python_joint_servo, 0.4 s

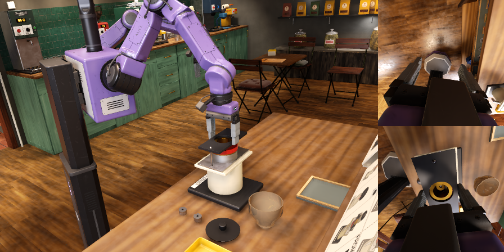R joints 152 5 -60 122 47 -52 -89, 268 -543 204, 0 0 -100, 34 -94 0, 79. L joints 130 -7 29 64 5 -82 55, 586 35 254, 0 0 -100, 0 -100 0, 94. Torso joints 774. Base. Camera -286 -1295 633, 46 80 -38, 85 -52 -8
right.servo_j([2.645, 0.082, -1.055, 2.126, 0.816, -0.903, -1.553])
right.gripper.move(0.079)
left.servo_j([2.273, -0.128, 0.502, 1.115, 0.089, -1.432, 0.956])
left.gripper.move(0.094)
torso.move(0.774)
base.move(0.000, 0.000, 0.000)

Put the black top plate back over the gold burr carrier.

right.servo_j([2.636, 0.103, -1.040, 2.134, 0.816, -0.863, -1.574])
right.gripper.move(0.069)
left.servo_j([2.275, -0.127, 0.502, 1.117, 0.089, -1.430, 0.955])
